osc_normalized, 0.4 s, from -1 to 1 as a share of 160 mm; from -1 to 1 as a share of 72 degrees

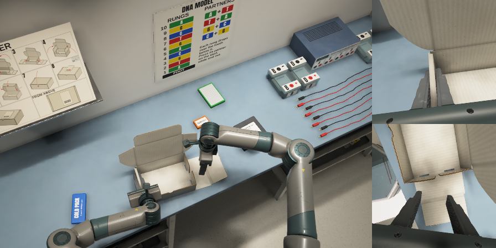R 629 -124 102, -3 5 -100, 94 -35 -4, 56. L 690 146 36, 86 0 -52, 1 -100 0, 10. Base. Camera -51 261 1685, 48 -21 -85, -33 -94 5

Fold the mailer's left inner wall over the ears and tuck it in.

[0.037, -0.359, -0.114, 0.058, 0.061, -0.565, 0.12, 0.006, 0.002, -0.030, -0.001, -0.008, 0.001, 0.61, 0.000, 0.001, 0.001]
